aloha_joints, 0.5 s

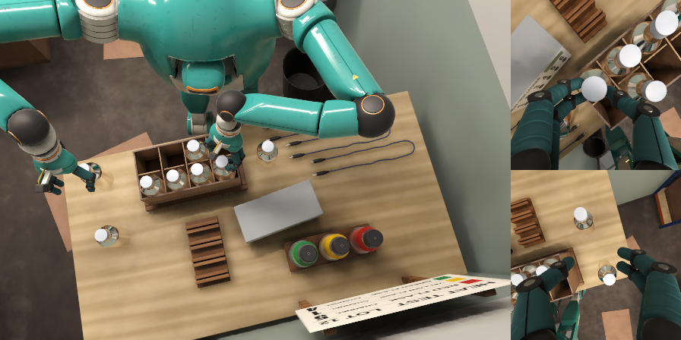R joints 115 99 -90 127 -87 74 -35, 437 -321 275, 35 -2 -94, -5 -100 0, 62, tips 0 -40 145, 12 39 146, -12 39 146. L joints 109 53 -83 137 -104 73 -10, 353 38 186, 29 -16 -94, -52 -86 -1, 25, tips 0 20 146, 12 -24 147, -12 -19 146. Torso joints 462. Base. Camera 613 121 1238, -21 1 -98, 2 100 0
[1.895, 0.923, -1.456, 2.387, -1.816, 1.283, -0.180, 0.20, 0.000, 0.020, 0.146, 0.012, -0.024, 0.147, -0.012, -0.019, 0.146, 2.015, 1.731, -1.571, 2.209, -1.518, 1.292, -0.603, 0.49, 0.000, -0.040, 0.145, 0.012, 0.039, 0.146, -0.012, 0.039, 0.146, 0.462, 0.000, 0.000, 0.000]

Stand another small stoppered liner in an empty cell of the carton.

[1.855, 0.904, -1.483, 2.389, -1.886, 1.278, -0.159, 0.08, 0.000, 0.009, 0.141, 0.012, -0.014, 0.144, -0.012, -0.010, 0.144, 2.018, 1.733, -1.569, 2.210, -1.516, 1.294, -0.604, 0.49, 0.000, -0.041, 0.145, 0.012, 0.039, 0.147, -0.012, 0.039, 0.146, 0.461, 0.000, 0.000, 0.000]
